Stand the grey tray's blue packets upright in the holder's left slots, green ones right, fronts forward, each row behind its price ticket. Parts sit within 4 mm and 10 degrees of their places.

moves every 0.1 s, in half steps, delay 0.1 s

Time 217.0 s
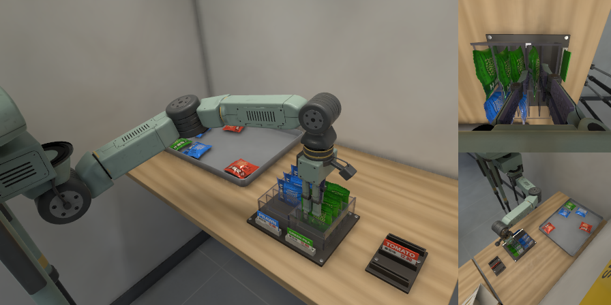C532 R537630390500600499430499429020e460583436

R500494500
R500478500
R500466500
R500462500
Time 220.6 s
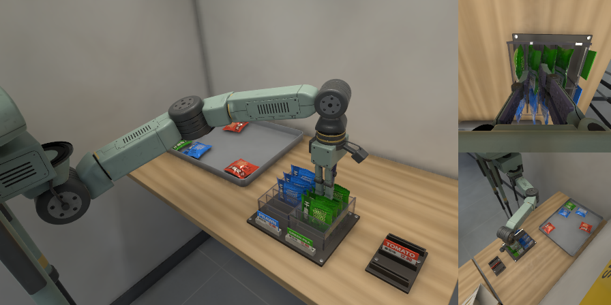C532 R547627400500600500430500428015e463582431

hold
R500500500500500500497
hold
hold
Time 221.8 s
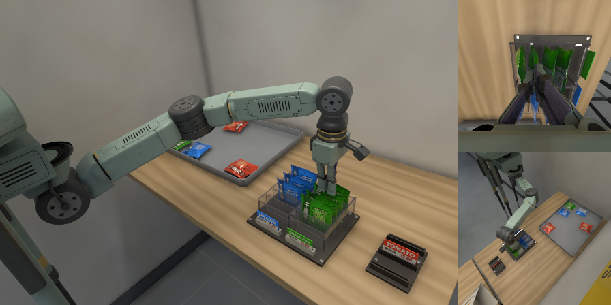C532 R548626400500600500430500428002e464581430

R500506500
hold
R500500500500500500511
R500500500
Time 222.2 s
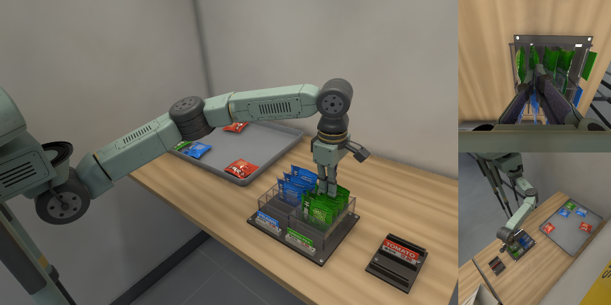C532 R548627400500600500430500428002e464582430

hold
hold
hold
hold
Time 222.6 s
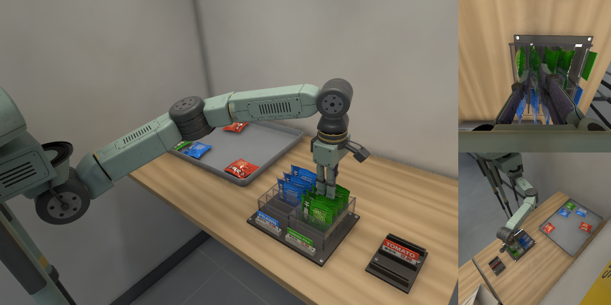C532 R548627400500600500430500428017e464582430

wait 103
R507500497500502500504
R514500492
R522500480
R529500471
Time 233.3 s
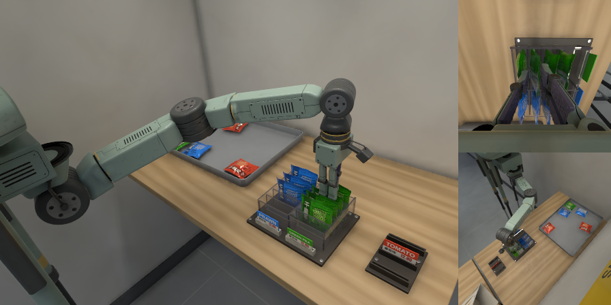C532 R550627399500600500430500429021e465582428

R532502467
R528504469502500499500
R521510476
R514514486
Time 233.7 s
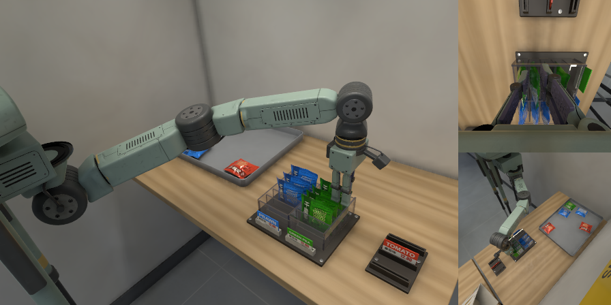C532 R556628393500600500429500429021e470582417

R506516498
R495516504
R484512515
R479506522
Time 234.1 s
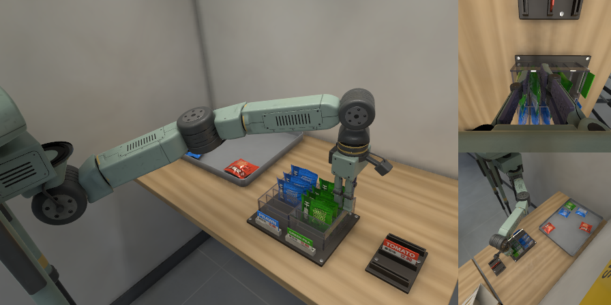C532 R556631392500600501430501429021e470584416

R473502528
R470502527
R474502526
R479502522
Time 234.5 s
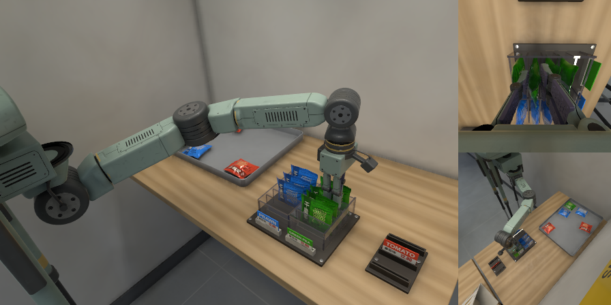C532 R551632398501600501430501429021e466584426

R484502515
R489500509
R495500504
hold
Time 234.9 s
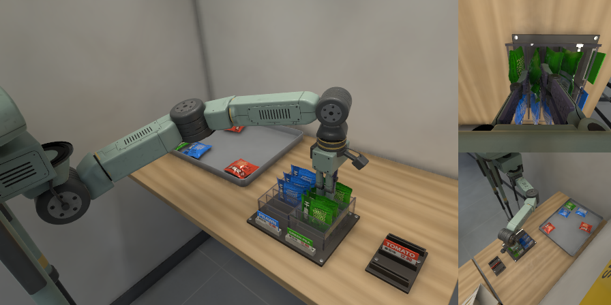C532 R548632401501600500430501429021e463584431

R500500500500500500490
R500500500500500500490
R500500500500500500490
R500500500500500500492
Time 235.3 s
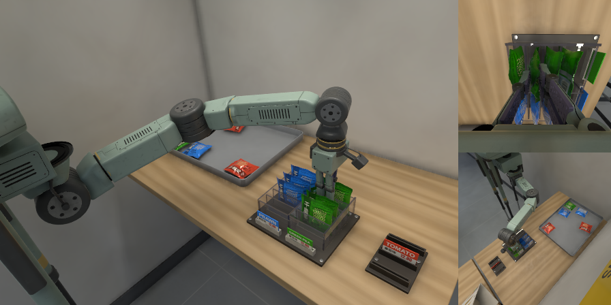C532 R548632401501600500430501429012e463584432

hold
hold
hold
R500496500
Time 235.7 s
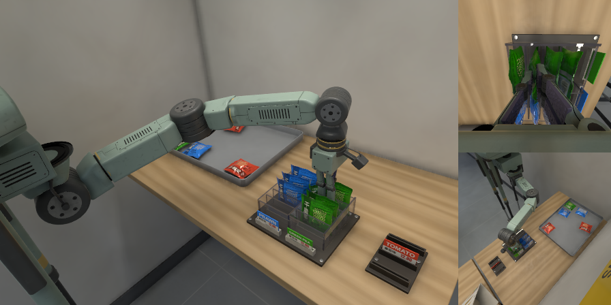C532 R548632401501600500430501429006e463584432

R500490500
R500486500
R502484499
R502488499
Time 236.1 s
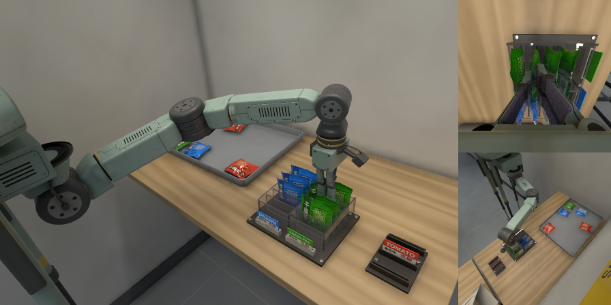C532 R548630401501600500430501429006e463583431

R502492499
hold
hold
R500500500
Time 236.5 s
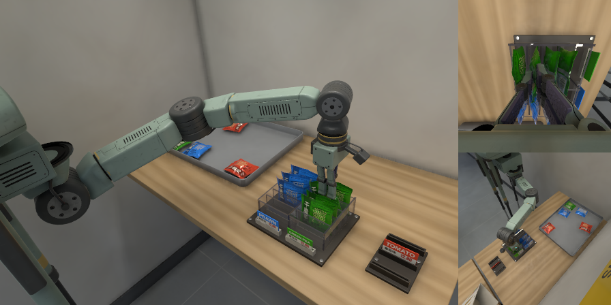C532 R548628401501600500430501429006e464582430

hold
hold
hold
hold
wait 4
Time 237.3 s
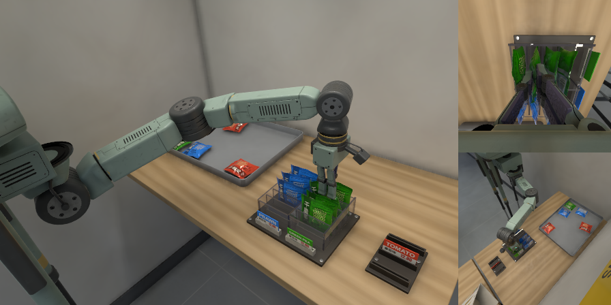C532 R548628401501600500430501429006e464582430

hold
hold
hold
hold
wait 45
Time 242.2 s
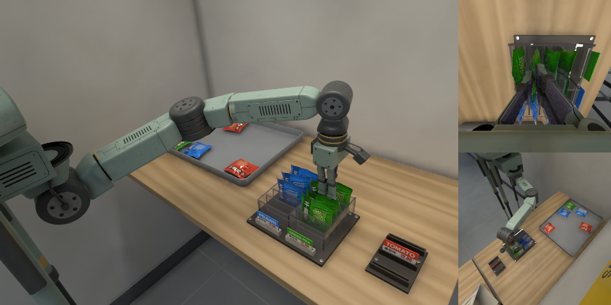C532 R548628401501600500430501429006e464582430

hold
hold
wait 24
R503498497504500505500
R507496495511500511500
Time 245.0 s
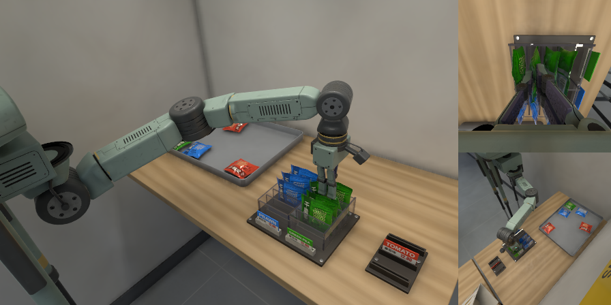C532 R548628401501600500430501429006e464582430

R509494490515500516500
R511492489518500517500
R511488489518500518500
R509484490518500517500
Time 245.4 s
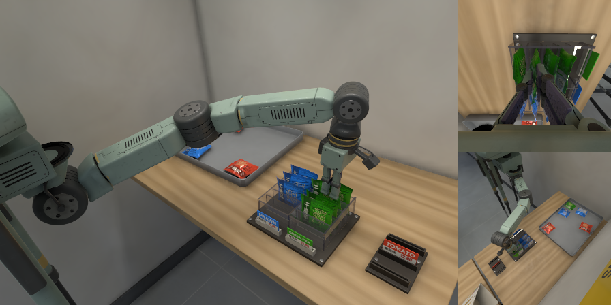C532 R550627399491599509430500429006e469581417

R507476491513502512500
R505470496509502507500
R502470499e509500406
R499476498e502502421
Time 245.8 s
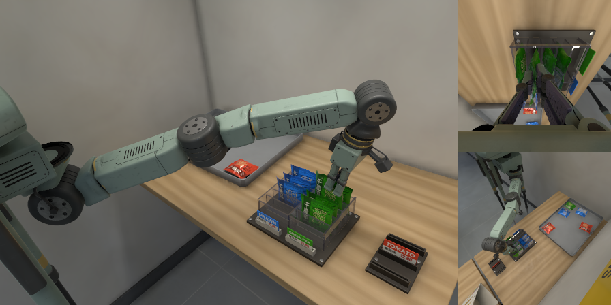C532 R551623397482597518429500429005e474581395

R498484501e500498463
R498494501e499496503
hold
R500500500
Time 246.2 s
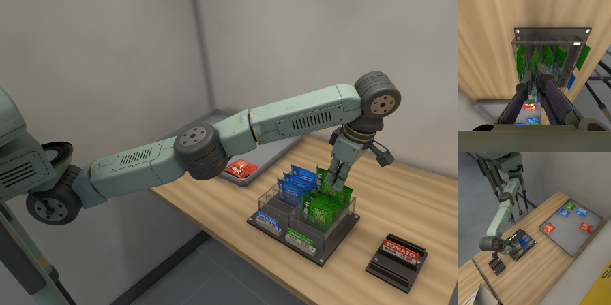C532 R551619397482596519429500430005e474581386

hold
hold
hold
hold
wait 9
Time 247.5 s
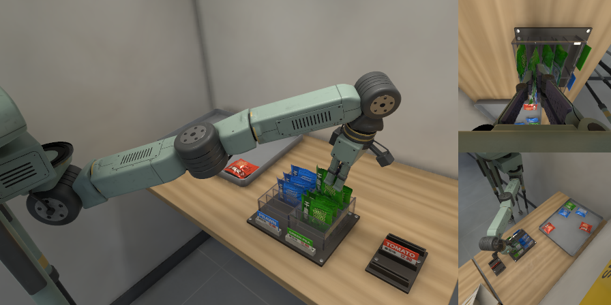C532 R551619397482596519429501430005e474581386

hold
hold
hold
hold
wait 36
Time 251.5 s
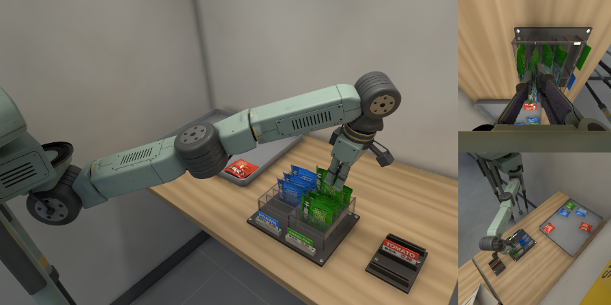C532 R551619397482596519429501430005e474581386

hold
hold
hold
hold
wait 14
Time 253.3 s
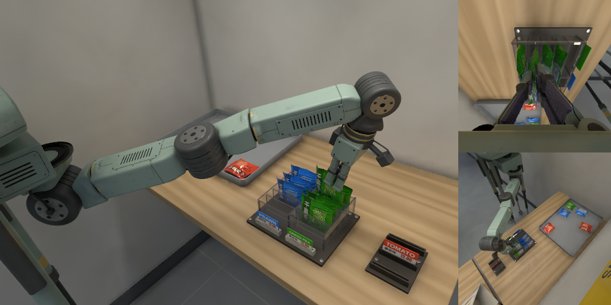C532 R551619397482596519429501430005e474581386

hold
hold
hold
hold
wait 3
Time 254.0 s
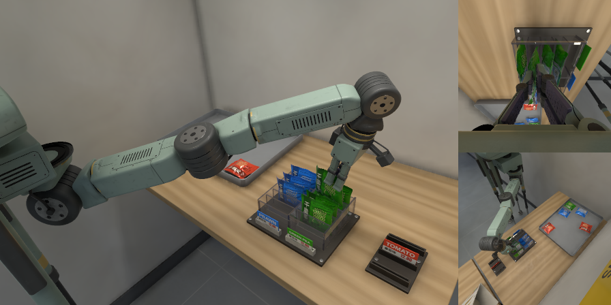C532 R551619397482596519429501430005e474581386

hold
hold
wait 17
R503488501497498497500e496490528
R503474503493498494500e490476556
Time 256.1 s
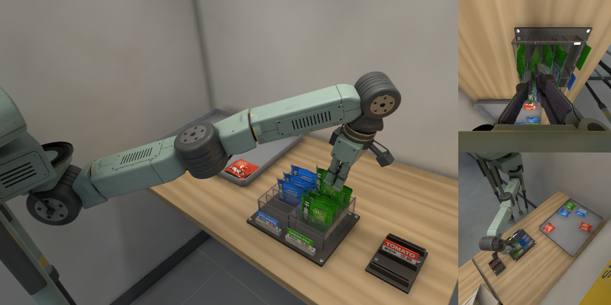C532 R551619397482597518429500429005e474580388

R500454504489498489500e487466574
R496444500489500489500
R491438493490500491500
R485442484493500494500
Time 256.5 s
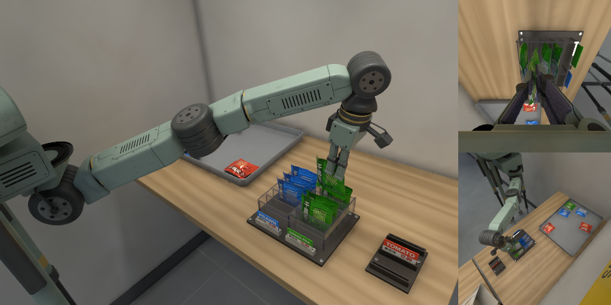C532 R551609397488599512430501429005e472575399

R473456472
R463472461499500498500
R453488454
R450500451
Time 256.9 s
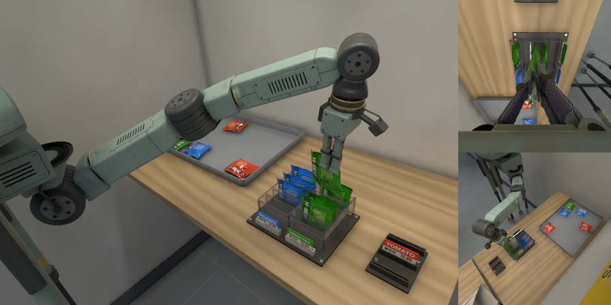C532 R545601391491599511430501429005e468569407

R458518455499500503500
R466534460502500506500
R478550472503500512500
R490556485502500516500e515520483
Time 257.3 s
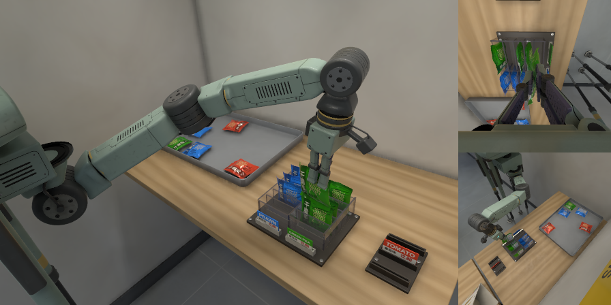C532 R536606382489599512429501429005e466569416

R500556494502500516500e514512475
R503548497503500512500
R502536499503500507500
R502524499504500505500
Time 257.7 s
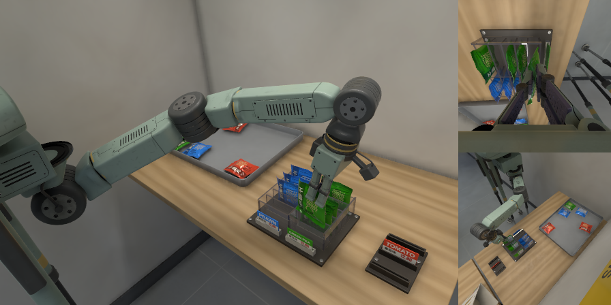C532 R536617381479597514430495429005e469574412

R500512500
R499504498500500500500
R500500500
hold
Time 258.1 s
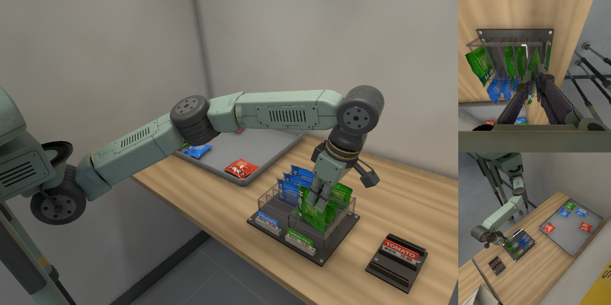C532 R536619381478596515430495429005e470575411

hold
hold
hold
hold
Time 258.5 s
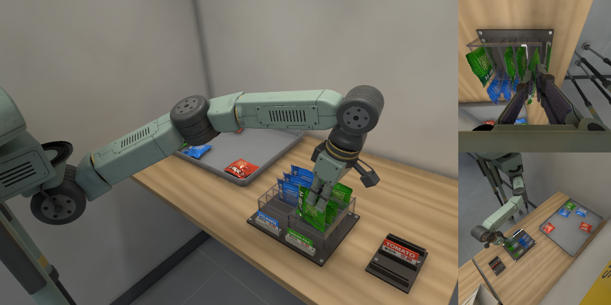C532 R536619381478596515430495429005e470575411

hold
hold
hold
hold
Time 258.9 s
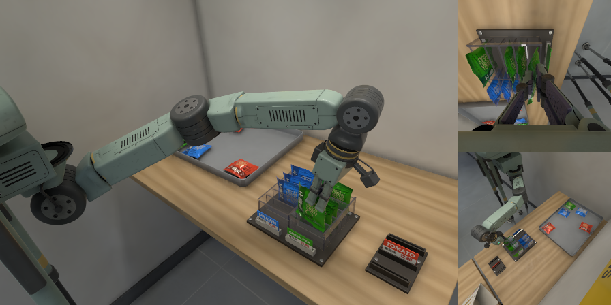C532 R536619381478596515430495429005e469575411

hold
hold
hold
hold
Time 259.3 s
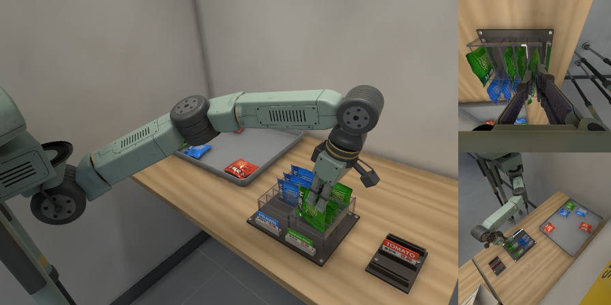C532 R536619381478596515430495429005e469575411

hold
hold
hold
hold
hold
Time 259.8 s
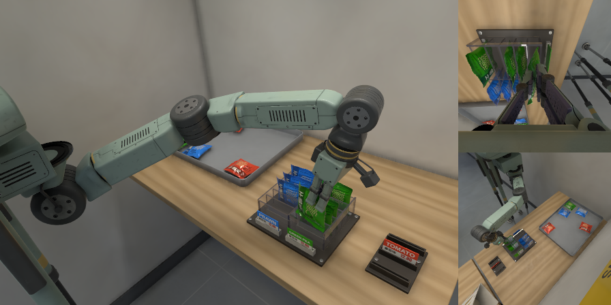C532 R536619381478596515430495429005e469575411

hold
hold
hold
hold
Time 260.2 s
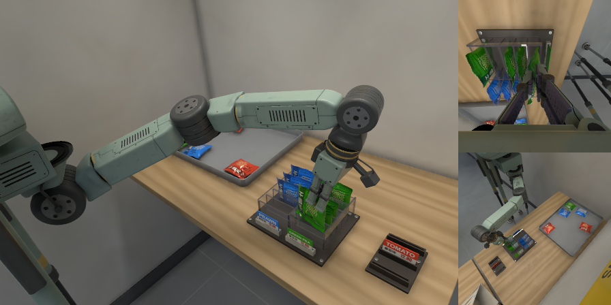C532 R536619381478596515430495429005e469575411

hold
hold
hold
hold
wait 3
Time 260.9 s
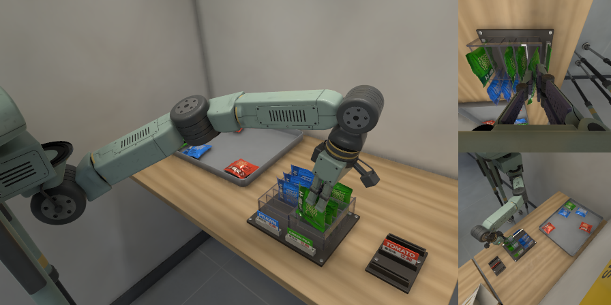C532 R536619381478596515430495429005e469575411

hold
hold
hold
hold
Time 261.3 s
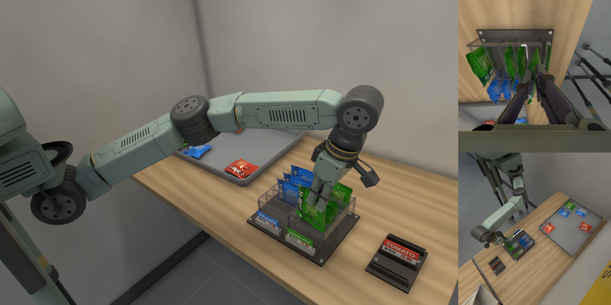C532 R536619381478596515430495429005e469575411

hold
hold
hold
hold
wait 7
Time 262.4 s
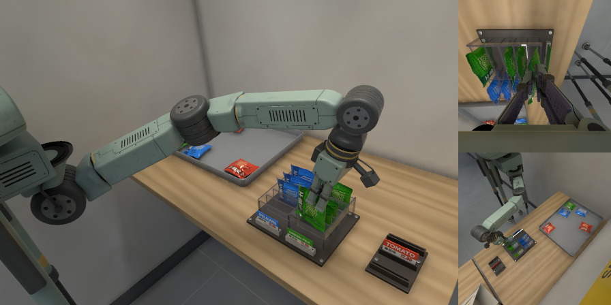C532 R536619381478596515430495429005e469575411

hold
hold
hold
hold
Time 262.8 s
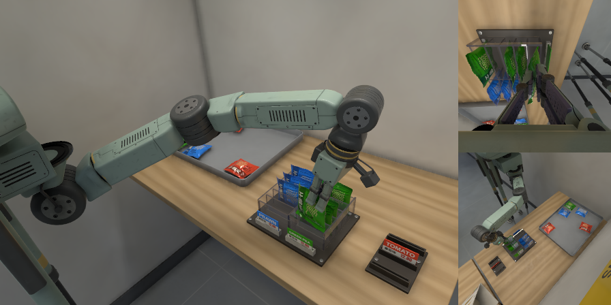C532 R536619381478596515430495429005e469575411

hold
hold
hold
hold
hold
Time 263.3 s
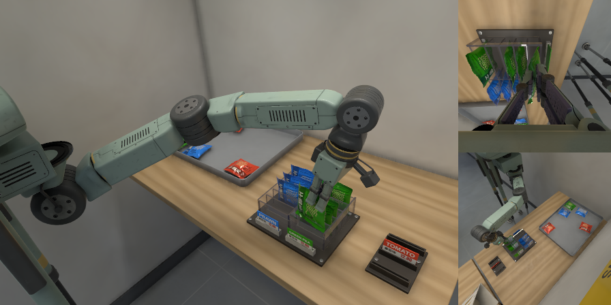C532 R536619381478596515430495429005e469575411

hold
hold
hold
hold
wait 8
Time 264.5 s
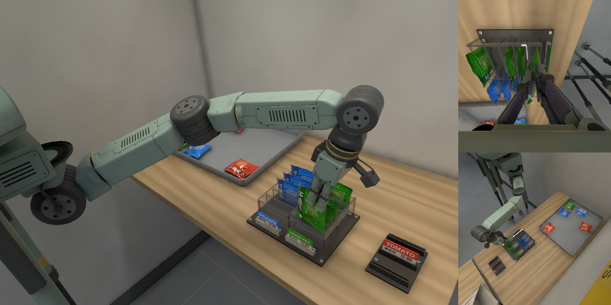C532 R536619381478596515430495429005e469575411

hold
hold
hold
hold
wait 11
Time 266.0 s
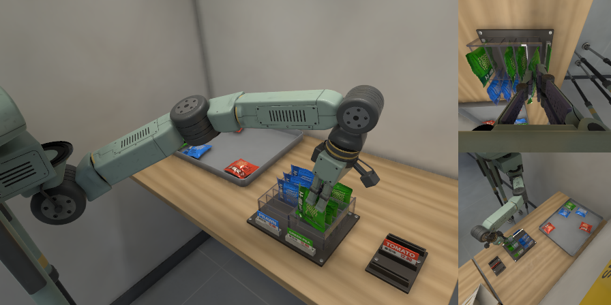C532 R536619381478596515430495429005e469575411

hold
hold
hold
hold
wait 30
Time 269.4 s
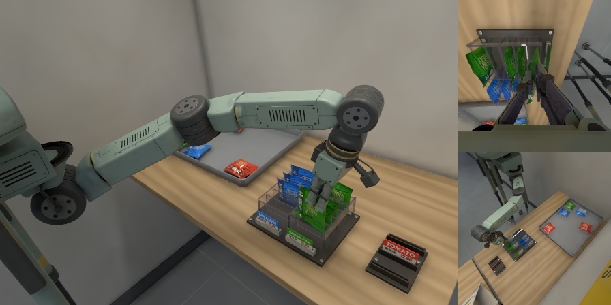C532 R536619381478596515430495429005e469575411

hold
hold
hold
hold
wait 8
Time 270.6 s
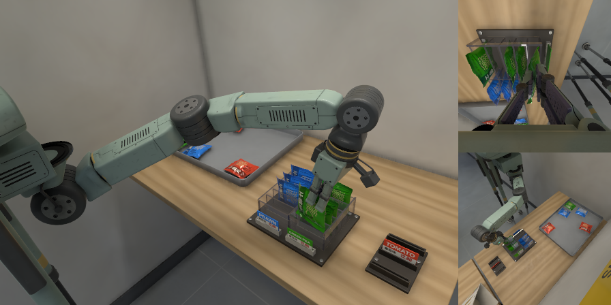C532 R536619381478596515430495429005e469575411

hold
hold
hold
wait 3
R501500502498490501500
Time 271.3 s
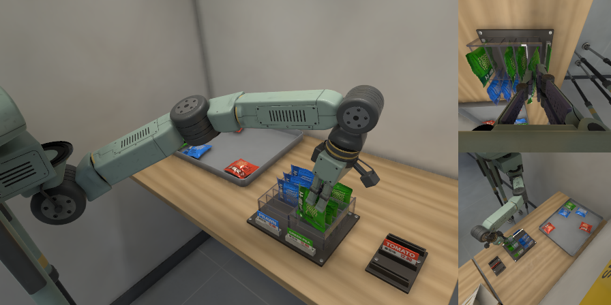C532 R536619381478596515430495429005e469575411

R503500501497480503500
R502500499496476506500
R499502498496478506500
R497502497494484507500
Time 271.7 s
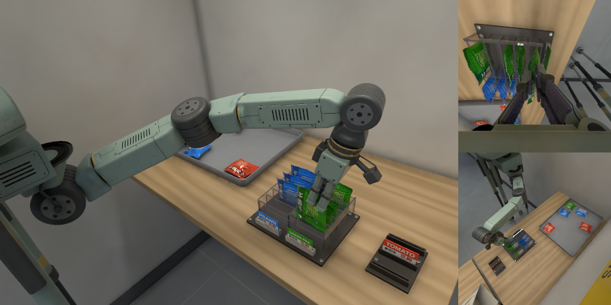C532 R536619381474596511439492421005e470576410

R496502495494492507500e501498491
R495502493494498507500
R496500495494500507500e500496489
R497500497493500505500
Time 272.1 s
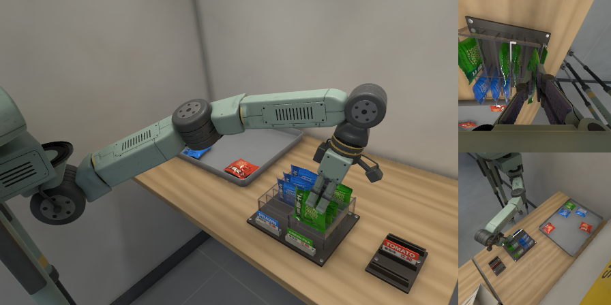C532 R535619380469595505445486418005e471576408

R497500497495500504500
Re498494496
hold
hold
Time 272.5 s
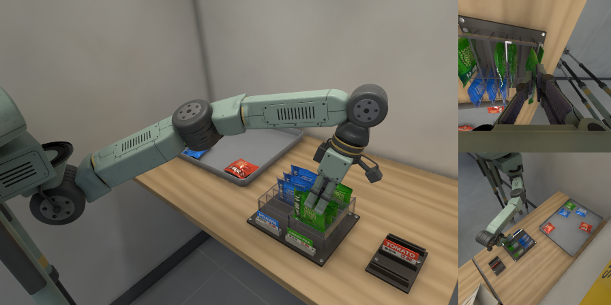C532 R535619379466594502446482418005e471576407

hold
hold
hold
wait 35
R507498508
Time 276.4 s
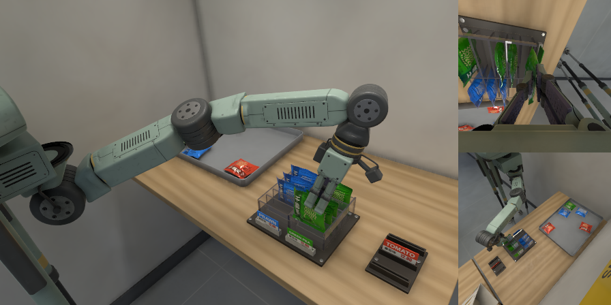C532 R535619379466594502446482418005e471575407

R514492514501498497500
R510474509508498493500e492474490
R499454498513502488500
R493438492511512489500
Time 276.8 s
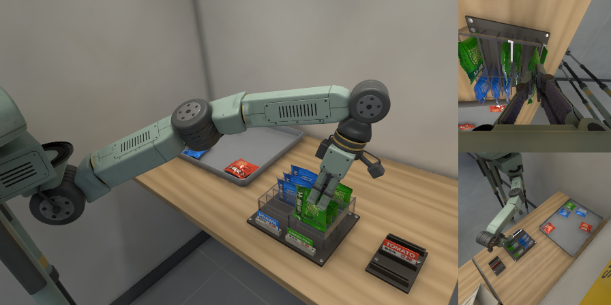C532 R537617381468595503446485417005e471574405

R493436492504524494500e486456482
R492450490500548500500e485460480
R488464486500574500500
R484482487500592500500
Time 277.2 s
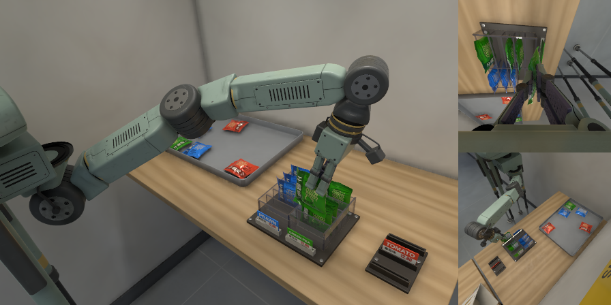C532 R535605380475596512431491428005e467564402

R484494492500598500500
R483500494500604500500
R481500497500604500500
R481500501499602503500e472492563
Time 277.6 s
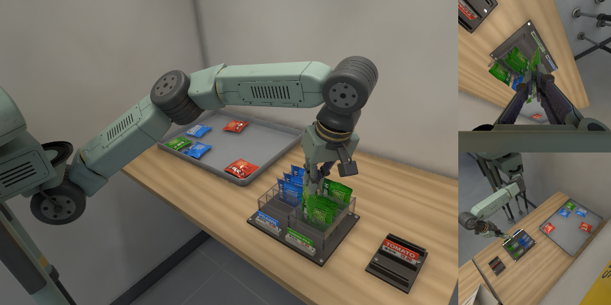C532 R532603377489596526401491490005e463558409

R480500504499604503500e472502570
R483502507498602501500e478522578
R485500510498602501500e476528579
R489500515498602501500e471526577
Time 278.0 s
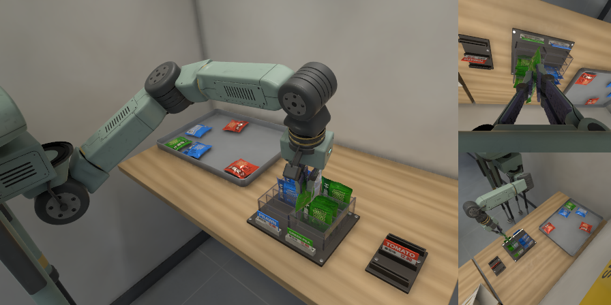C532 R528603378510596527421491561005e457558423

R490500517500602500500e467524572
R492500518500602500500
R497502519501602502500
R502510521501602502500
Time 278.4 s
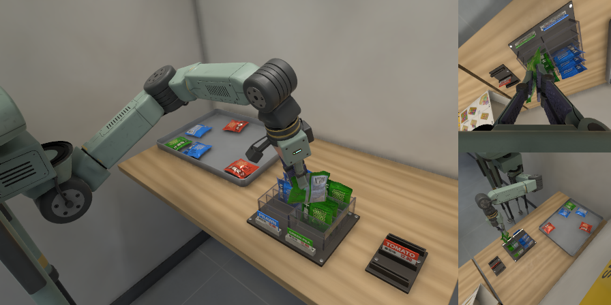C532 R525603381526596513483491598005e450563439

R506522521500592500500
R508538519500572500500
R507548512500546500500
R504548505500522500500
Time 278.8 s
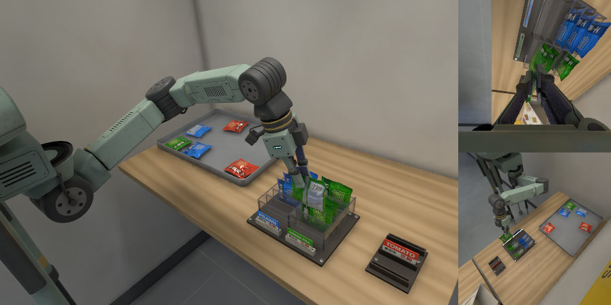C532 R526607386528596495546491588005e447574449

R503540503500508500500
R501528502
R500516500
hold
